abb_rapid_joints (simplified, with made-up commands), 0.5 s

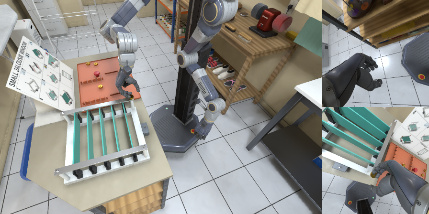R joints -4 60 -67 78 45 -106 102, 424 79 1009, -39 25 -88, 74 -48 -47, 33, tips 15 25 125, 25 77 127, 6 69 125, -10 40 66, -21 39 60. L joints 87 -20 -9 85 10 -63 -82, 150 349 706, -42 0 -91, -91 0 42, 38, tips 15 -20 124, 21 -73 125, 4 -74 125, -12 -74 122, -28 -76 110. Torso joints 704. Base. Camera 693 568 1547, -43 -48 -77, -75 66 1
T_ROB_R: MoveAbsJ [-4.2,59.6,-66.7,78.2,45.2,-105.7,102.4], v10, fine, tool0;
T_ROB_R: g_MoveTo 33.3;
T_ROB_R: Set_thumb [15.1,24.8,124.6];
T_ROB_R: Set_index [24.9,77.2,126.8];
T_ROB_R: Set_middle [6.0,69.0,125.4];
T_ROB_R: Set_ring [-10.0,40.4,65.9];
T_ROB_R: Set_little [-21.1,38.9,59.6];
T_ROB_L: MoveAbsJ [86.8,-19.8,-9.1,84.8,9.8,-63.2,-82.4], v10, fine, tool0;
T_ROB_L: g_MoveTo 38.0;
T_ROB_L: Set_thumb [15.2,-20.4,124.2];
T_ROB_L: Set_index [21.0,-73.2,125.1];
T_ROB_L: Set_middle [4.1,-73.7,125.1];
T_ROB_L: Set_ring [-12.4,-74.0,121.7];
T_ROB_L: Set_little [-27.7,-76.0,109.5];
Set_torso [704.2];
Set_base [0.0,0.0,0.0];

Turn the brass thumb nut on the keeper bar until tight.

T_ROB_R: MoveAbsJ [1.2,64.6,-74.4,78.3,55.8,-91.9,38.3], v80, fine, tool0;
T_ROB_R: g_MoveTo 28.9;
T_ROB_R: Set_thumb [15.2,24.8,124.6];
T_ROB_R: Set_index [24.0,69.6,125.9];
T_ROB_R: Set_middle [6.1,68.6,125.3];
T_ROB_R: Set_little [-20.9,38.8,59.6];
T_ROB_L: g_MoveTo 38.5;
T_ROB_L: Set_thumb [15.3,-20.1,124.2];
T_ROB_L: Set_index [21.0,-73.7,125.9];
T_ROB_L: Set_middle [4.1,-73.6,125.1];
T_ROB_L: Set_ring [-12.4,-73.8,121.7];
T_ROB_L: Set_little [-27.6,-76.5,109.6];
Set_base [0.0,0.1,0.0];
